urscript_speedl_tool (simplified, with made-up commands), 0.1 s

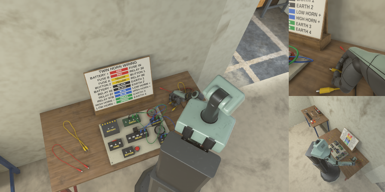R 258 1576 998, -43 88 -18, -38 0 92, 0, tips 23 42 128, 25 65 130, 8 53 82, -13 48 73. Base. Camera 1574, 2 83 56, 100 -3 0

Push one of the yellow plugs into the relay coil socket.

speedl(in_tool([0.016, -0.004, -0.027, 0.00, 0.00, 0.00]), a=5)
rq_move(255)
set_thumb([0.000, 0.000, 0.000])
set_index([0.000, 0.000, 0.000])
set_middle([0.000, 0.001, -0.020])
set_ring([0.000, 0.007, -0.015])
set_base([0.000, 0.000, 0.00])
